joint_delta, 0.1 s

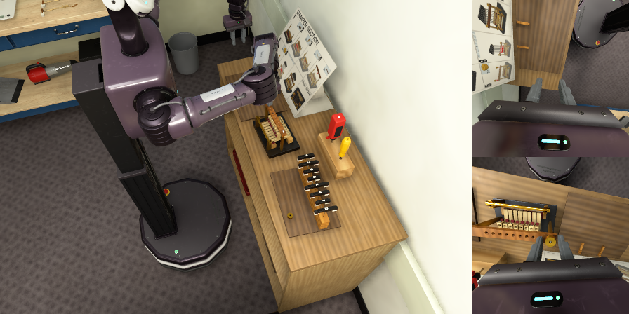R joints 96 -3 -109 72 -73 11 150, 492 62 155, 0 0 -100, -26 97 0, 30. L joints 130 61 -130 109 -81 16 -134, 447 334 260, 0 0 -100, -100 -6 0, 33. Torso joints 840. Base. Camera 149 -869 1229, 11 54 -83, 96 -26 -4

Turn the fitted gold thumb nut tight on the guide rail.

R509498488502510512415500 B500500500
